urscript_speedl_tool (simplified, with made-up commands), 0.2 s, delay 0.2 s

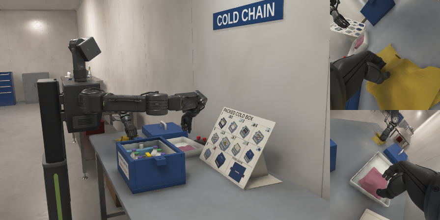R 98 410 1593, -1 100 0, -44 -1 90, 34, tips 13 16 104, 17 63 105, 4 63 105, -10 63 103, -23 65 92. L -252 551 1964, 1 100 -1, -54 2 84, 2, tips 14 -36 102, 18 -50 104, 3 -50 104, -11 -48 102, -23 -48 91. Base. Camera 563, -1 18 98, 100 4 0

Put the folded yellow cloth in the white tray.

right: speedl(in_tool([0.000, 0.000, 0.000, 0.00, 0.00, 0.00]), a=5)
right: rq_move(147)
right: set_thumb([0.000, 0.000, 0.000])
right: set_index([0.000, 0.000, 0.000])
right: set_middle([0.000, 0.000, 0.000])
right: set_ring([0.000, 0.000, 0.000])
right: set_little([0.000, 0.000, 0.000])
left: speedl(in_tool([0.002, -0.003, -0.040, 0.00, 0.00, 0.00]), a=5)
left: rq_move(255)
left: set_thumb([0.000, 0.000, 0.000])
left: set_index([0.000, 0.000, 0.000])
left: set_middle([0.000, 0.000, 0.000])
left: set_ring([0.000, 0.000, 0.000])
left: set_little([-0.001, 0.006, 0.000])
set_base([0.000, 0.000, 0.00])
